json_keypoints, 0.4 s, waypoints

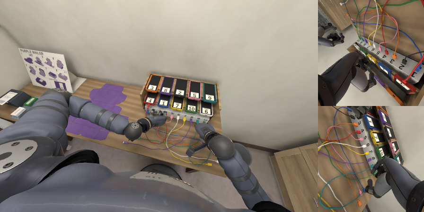R 361 -153 133, 9 -28 -96, 89 46 -5, 10, tips 17 29 106, 18 64 108, 7 43 74, -10 40 66, -22 39 60. L 440 97 163, 96 13 -27, -1 91 42, 6, tips 17 -32 106, 18 -62 108, 6 -44 75, -10 -40 66, -21 -39 59. Base. Head 14 55. Camera 121 17 690, 56 14 -82, 24 -97 0
{"right": {"points": [349.6, -119.7, 247.9, 347.7, -159.9, 133.8, 374.2, -146.1, 132.4], "thumb": [17.1, 28.9, 106.3], "index": [17.6, 64.4, 107.9], "middle": [6.6, 43.2, 74.5], "ring": [-9.8, 40.3, 65.9], "little": [-21.5, 38.9, 59.5]}, "left": {"points": [325.2, 81.1, 195.1, 439.7, 108.7, 168.7, 439.9, 84.9, 157.7], "thumb": [17.1, -31.6, 106.3], "index": [17.9, -62.0, 107.7], "middle": [6.5, -43.6, 74.5], "ring": [-9.9, -40.2, 65.9], "little": [-21.3, -39.2, 59.2]}, "base": [0.0, 0.0, 0.000], "head": [0.241, 0.960]}

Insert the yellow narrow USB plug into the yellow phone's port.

{"right": {"points": [311.2, -196.3, 215.9, 303.5, -212.8, 96.3, 332.1, -204.9, 97.1], "thumb": [17.1, 28.7, 106.4], "index": [17.1, 65.0, 108.1], "middle": [6.6, 43.2, 74.6], "ring": [-9.6, 40.3, 66.5], "little": [-21.3, 38.9, 60.2]}, "left": {"points": [325.1, 81.2, 195.2, 439.6, 108.9, 168.8, 439.7, 84.9, 157.7], "thumb": [17.0, -32.0, 106.5], "index": [17.6, -62.1, 107.7], "middle": [6.4, -43.6, 74.6], "ring": [-9.9, -40.3, 66.1], "little": [-21.0, -39.2, 59.3]}, "base": [-0.1, 0.0, 0.000], "head": [0.243, 0.959]}
